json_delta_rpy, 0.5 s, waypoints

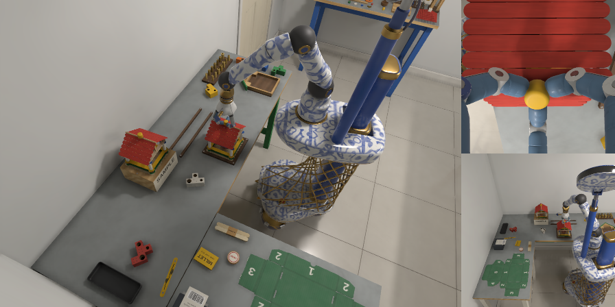R 460 159 175, 0 1 -100, 72 -70 -1, 16, tips 0 -18 132, 14 7 132, -13 7 132. Base. Camera 296 1075 1183, 9 -59 -80, -98 -18 3

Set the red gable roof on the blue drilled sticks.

{"arm": {"position": {"x": -0.1, "y": -1.0, "z": -8.0}, "rotation": {"roll": -0.4, "pitch": 0.2, "yaw": 0.1}, "grip": 0.01, "thumb": {"thumb_x": 0.0, "thumb_y": 6.2, "thumb_z": -3.9}, "index": {"index_x": -9.0, "index_y": -5.9, "index_z": -6.9}, "middle": {"middle_x": 9.1, "middle_y": -4.9, "middle_z": -6.1}}, "base": {"forward": -0.1, "left": 0.1, "turn_left": 0.0}}
